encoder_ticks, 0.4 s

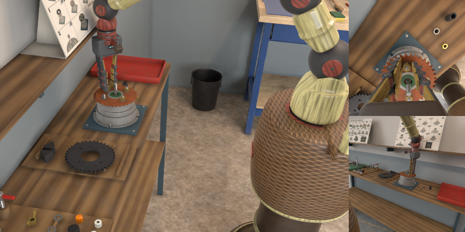R joints 7 36 23 65 2 56 38, 724 -46 122, 0 0 -100, -72 -70 0, 24. Torso joints 247. Base. Camera 373 1166 800, 7 -84 -54, -99 -12 6
2122,2460,2314,2785,2067,2687,2483,24,247,0,0,2048

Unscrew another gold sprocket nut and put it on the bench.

2124,2460,2313,2785,2070,2690,3092,24,247,0,0,2048
